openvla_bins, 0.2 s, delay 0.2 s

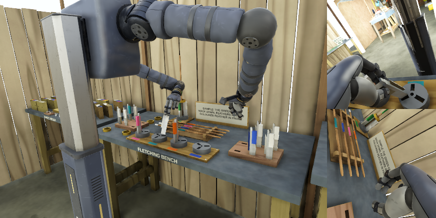R 351 30 974, 33 80 51, -21 -46 86, 22, tips 15 28 124, 23 65 125, 6 65 125, -10 40 66, -21 39 60. L 23 25 1169, -22 97 -13, 16 16 97, 6, tips 15 -37 124, 23 -58 125, 5 -57 125, -10 -43 56, -22 -42 51. Base. Camera 1221, -6 -97 -24

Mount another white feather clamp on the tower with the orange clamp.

147 129 122 122 165 156 59 128 128 128 128 128 128 128 128 128 128 128 128 128 128 128 128 128 128 128 128 128 0 128 128 128 128 128 128 128 128 128 128 128 128 128 128 128 128 128 128
